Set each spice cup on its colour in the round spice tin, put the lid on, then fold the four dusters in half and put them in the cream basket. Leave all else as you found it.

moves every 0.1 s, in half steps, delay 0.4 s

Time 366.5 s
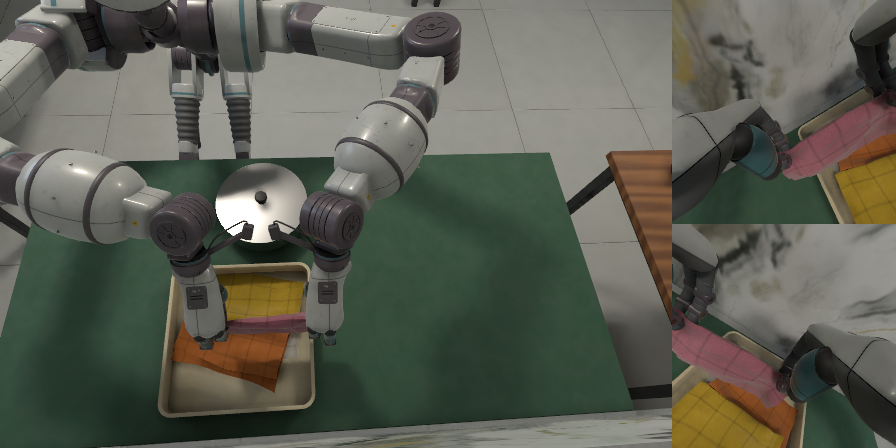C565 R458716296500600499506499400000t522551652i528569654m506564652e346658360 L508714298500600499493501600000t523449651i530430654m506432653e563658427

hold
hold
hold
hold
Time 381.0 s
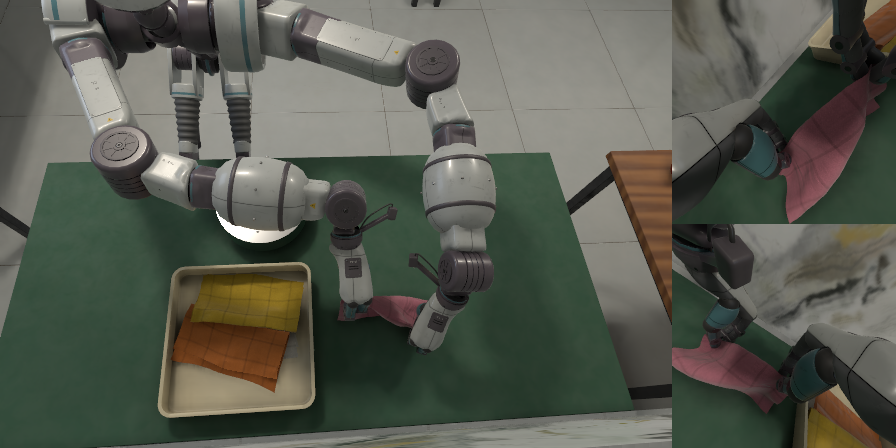C565 R527736314501599486508486401000t522551652i528569654m506564652e410685369 L568752303506598518529481594000t523447650i528428654m506432653e567676428

R500486497507498500500 L507466510496490502500
R500484497507498500500 L506464512496490502500
R498484496507498500500 L509462512496490502500
R501484496507498500500 L509462512497490500500
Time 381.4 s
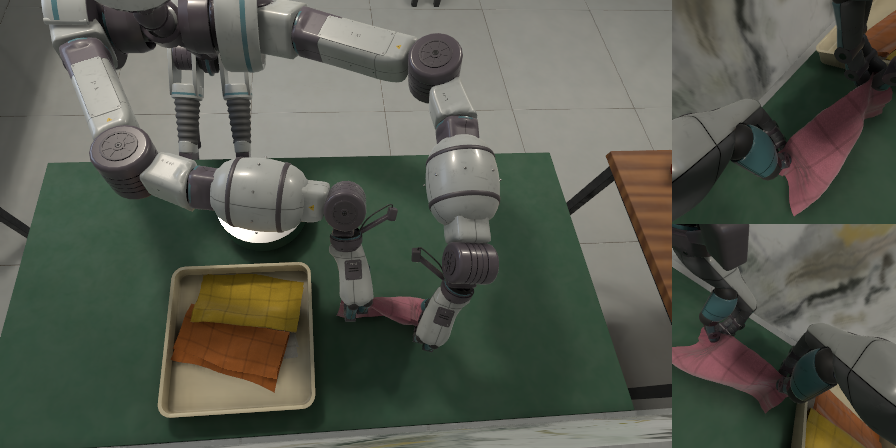C565 R527735313501599489509489401000t522551652i528569654m506564652e410685369 L569747304505599516524483596000t523447650i528428654m506432653e568674431

R501484496507498500500 L508462513497490500500e509498524
R498482496509498502500 L506462512497492500500e509504524
R498478496507498500500 L503462512496492502500e508496526
R495474496507498500500 L499458512497492500500e506494525
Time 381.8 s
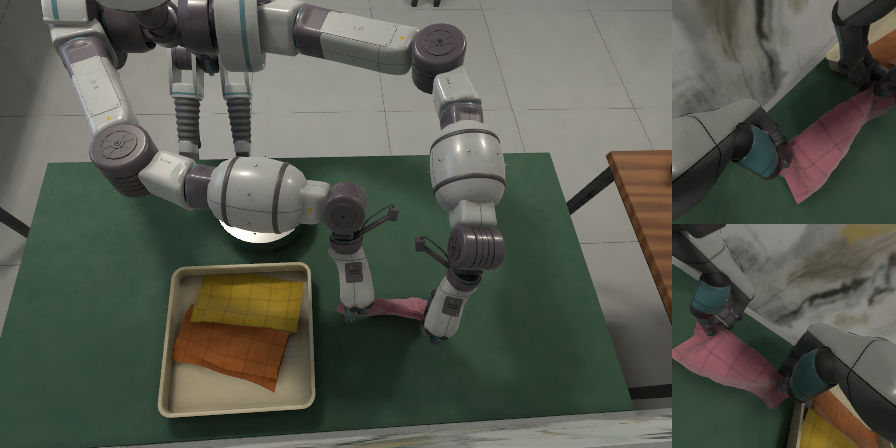C565 R527732313501600495511495401000t522551652i528569654m506564652e411684370 L571739306502599513517487598000t523447650i528428654m506432653e570672436

R492472497e497480500 L494456511497490500500e506492522
R491468496504498501500e499466502 L492454511497492500500
R489468494504498501500e496458502 L490454513497492500500
R486468495506498499500e491466498 L487456510497492500500
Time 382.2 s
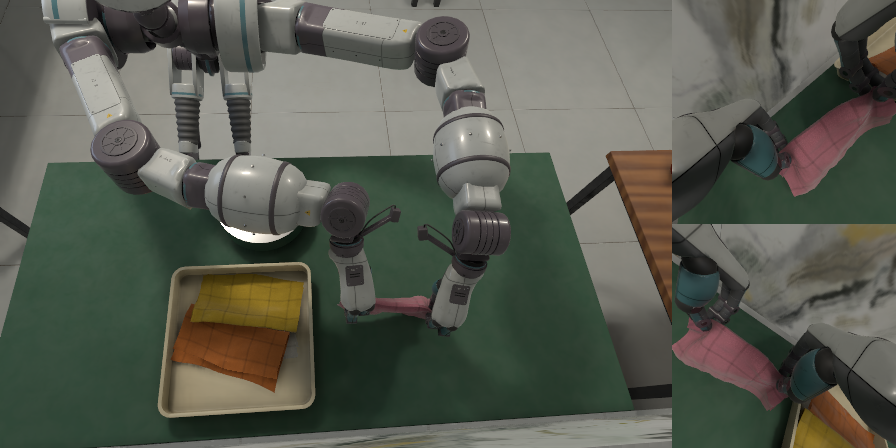C565 R527728312500600501512501401000t522551652i528569654m506564652e412682370 L572731309501599510511489599000t523447650i528428654m506432653e572672441

R482470494506498499500 L483460509498494499500
R470476493504500501500 L472468504500496500500
R458484493504500501500 L459478501500496500500
R445490493 L444488498
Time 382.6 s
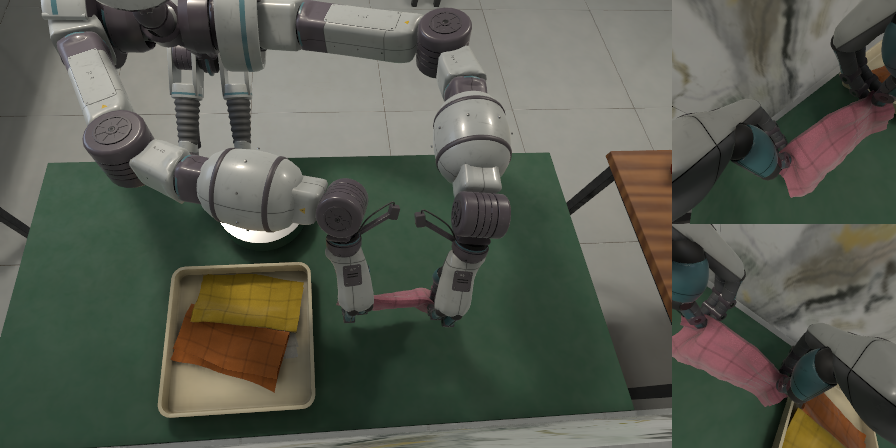C565 R525721311499600504513504401000t522551652i528569654m506564652e412676371 L570721311500600508504492600000t523447650i528428654m506432653e573670446

R438494493 L439494494
R458496496 L460498497502500501500
hold
L503502500
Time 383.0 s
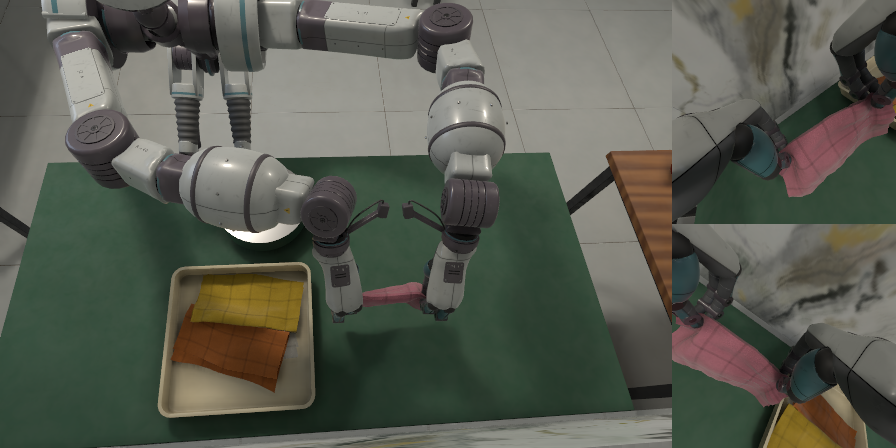C565 R517717310499600507514507401000t522551652i528569654m506564652e406673368 L563715312500600507501493600000t523447650i528428654m506432653e574668448

hold
L500500500
hold
R496500499 L497498500
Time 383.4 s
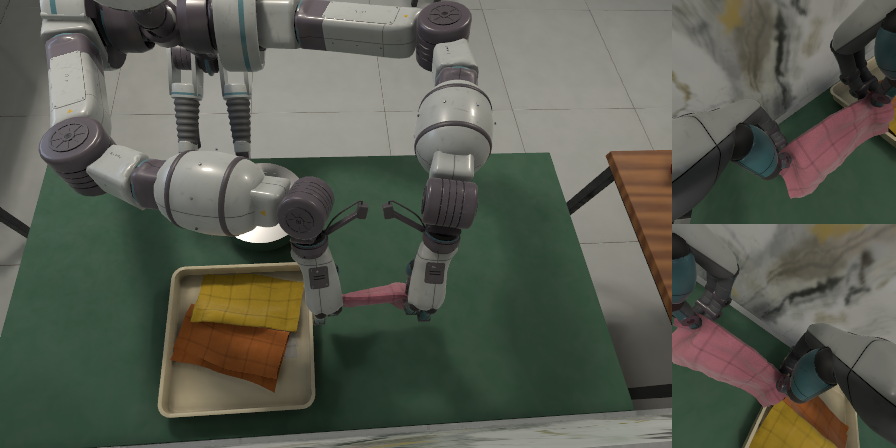C565 R510716309499600508514508401000t522551652i528569654m506564652e396673364 L556714312500600508501492600000t523447650i528428654m506432653e573666446

R497500498 L497498500
hold
R498500499
hold
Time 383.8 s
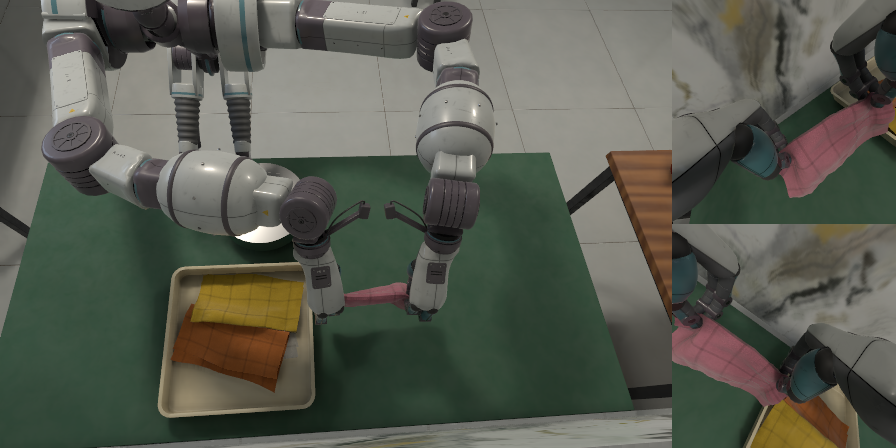C565 R510716309499600508514508401000t522551652i528569654m506564652e397673365 L556714312500600508501492600000t523447650i528428654m506432653e573666446

hold
hold
hold
R496500499 L496500499
R471500498e470492490 L470498497e498502493
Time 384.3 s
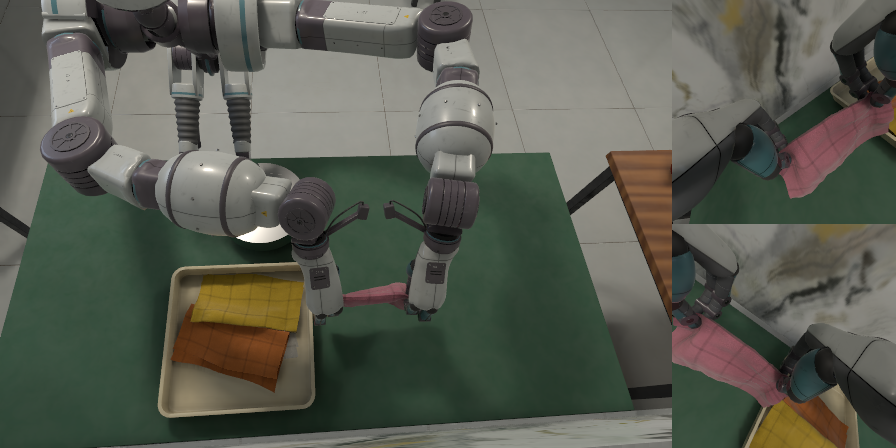C565 R510716309499600508514508401000t522551652i528569654m506564652e396673364 L556714312500600508501492600000t523447650i528428654m506432653e573666446

R444498495502500501500e443490482 L442498494
R426494491 L428498493501500498500
R426494491 L428494493
R429498494503500500500e425486486 L429496494503500500500
R432498493e428484488 L432498493e488486476
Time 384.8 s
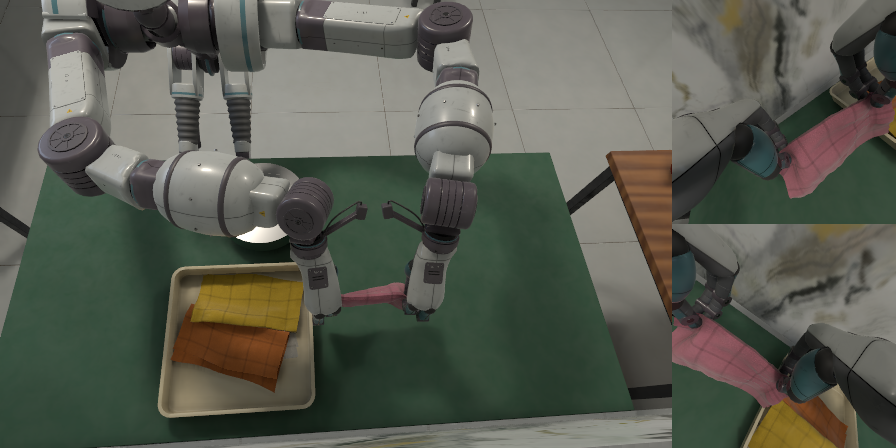C565 R508716309499600508514508401000t522551652i528569654m506564652e394673363 L553714312500600508501492600000t523447650i528428654m506432653e573666446

R430496492e430492489 L432500493e488490476
R429502494e432502491 L431502495502500501500
R429494491503500500500 L429494491
R429498491 L429498494502500501500
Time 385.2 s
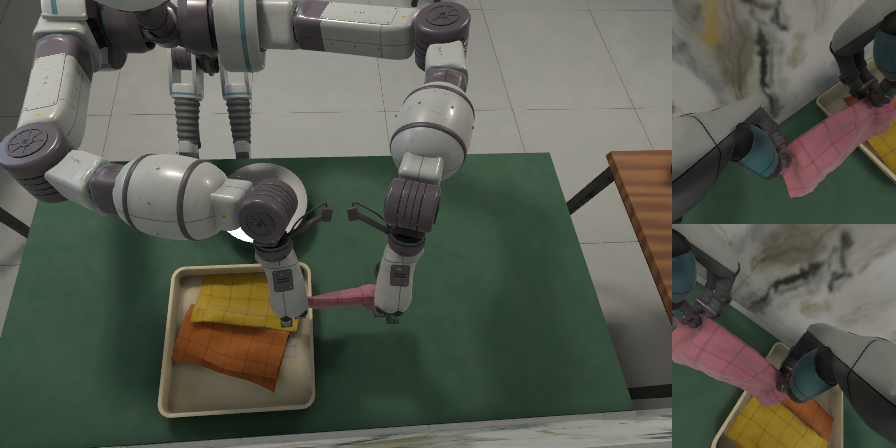C565 R492716308499600509513509401000t522551652i528569654m506564652e378671359 L538713310501600509501491600000t523447650i528428654m506432653e570662442

R430500492 L432500493
R435500493503500502500e443500499 L433500492502500501500
R438500493e446496502 L438502493503500500500
R440502492504500501500e449504501 L441504495503500500500
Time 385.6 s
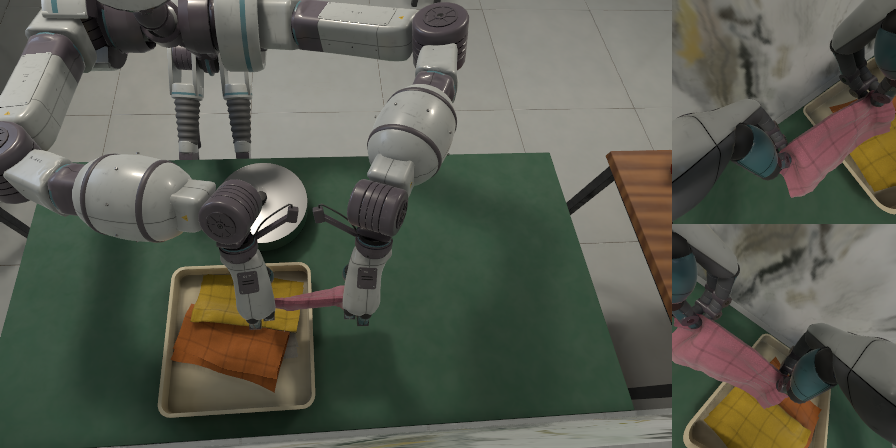C565 R477715306499600509514509401000t522551652i528569654m506564652e362670358 L523713309501600510501490600000t523447650i528428654m506432653e567659436

R445502493e453504502 L444502495502500501500
R446508494504500501500e455508503 L448508496504500501500
R448504493e454506505 L448504493
R448508493504500501500e456510504 L448508493503500500500
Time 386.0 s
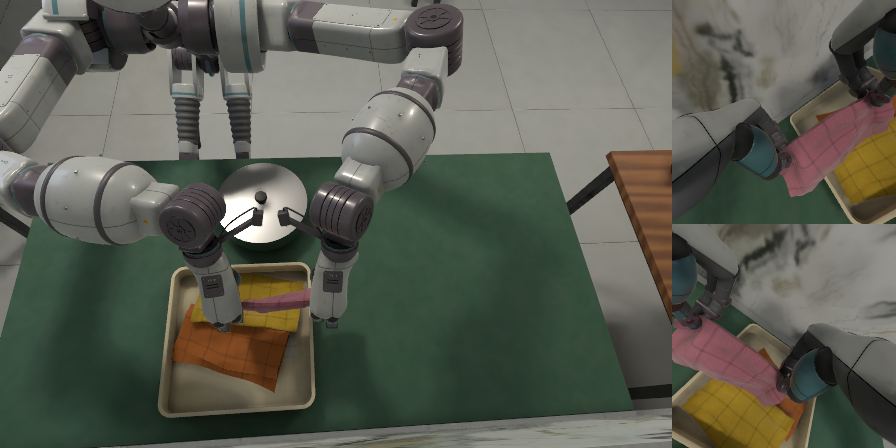C565 R462715305498599511513511401000t522551652i528569654m506564652e349671357 L508714308501599511500489599000t523447650i528428654m506432653e563655430

R450510492504500501500e458508506 L449510494504500501500
R453510492504500501500e460506507 L455508493
R462514494504500501500 L463514492503500500500
R472520494504500501500 L472522494504500501500
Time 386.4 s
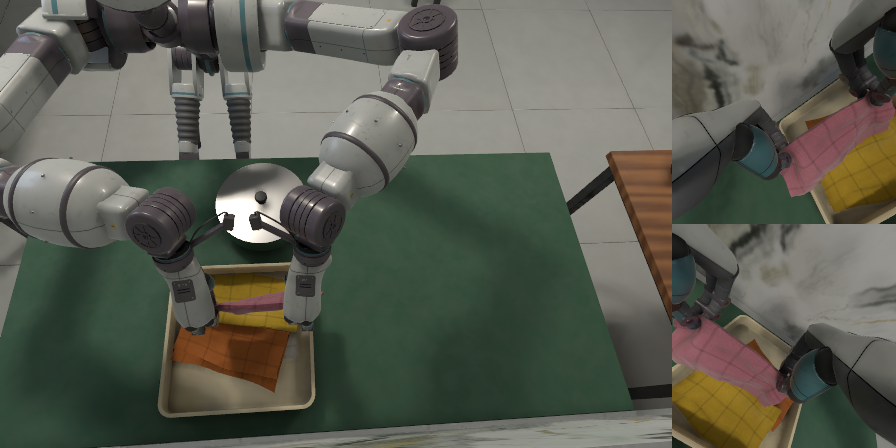C565 R451716304498599513513513402000t522551652i528569654m506564652e338673358 L496714306500599513501487599000t523447650i528428654m506432653e558651423

R482524494504500501500 L482526494504500501500
R489524494504500501500 L491524496504500501500
R495518496503500502500 L495516496
R497510498 L498510499
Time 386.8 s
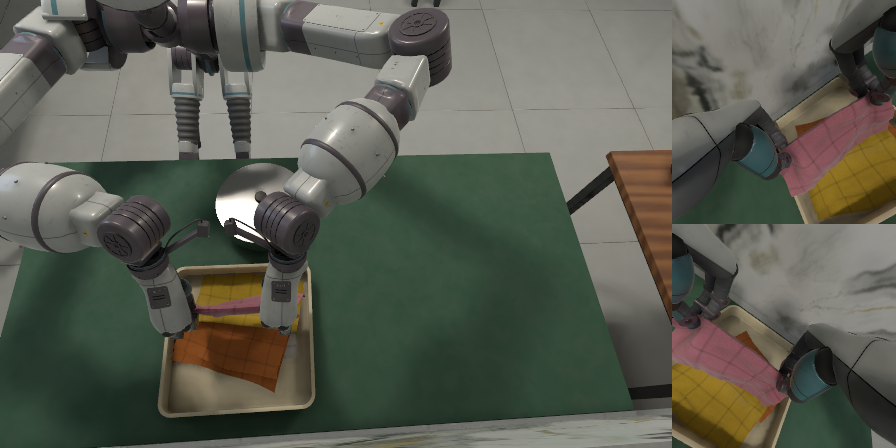C565 R441718302498599516513516402000t522551652i528569654m506564652e330675359 L486717305501599516501484599000t523447650i528428654m506432653e553649417

R500504500 L500504500
hold
hold
hold
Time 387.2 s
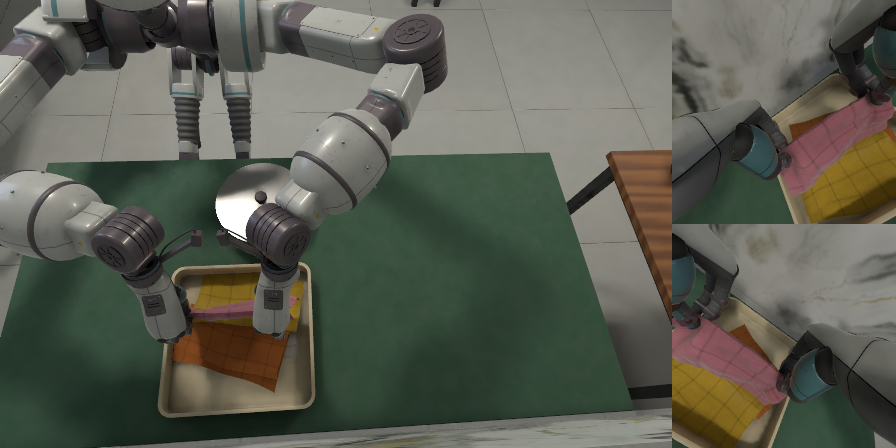C565 R438723301497598519513519403000t522551652i528569654m506564652e328678359 L483721304500598519501481598000t523447650i528428654m506432653e551649414

hold
hold
R503500502 L503502500
L504502501
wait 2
R500500500 L500500500501500498500
